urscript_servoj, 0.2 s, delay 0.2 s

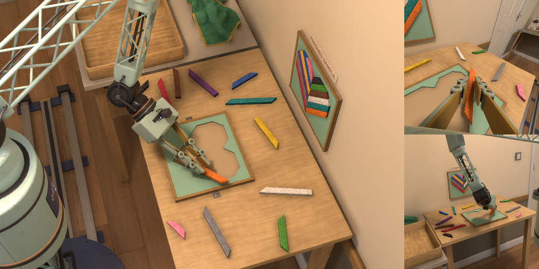R joints -33 74 133 66 -61 32, 587 43 874, 51 -62 -59, -77 -64 0, 19. Torso joints 349. Camera 363 -850 2343, 15 56 -82, 95 -30 -3
servoj([-0.5840, 1.2944, 2.3292, 1.1593, -1.0666, 0.5564])
rq_move(227)
set_torso([0.349])

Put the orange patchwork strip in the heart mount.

servoj([-0.6279, 1.3052, 2.3475, 1.1162, -1.0833, 0.5831])
rq_move(255)
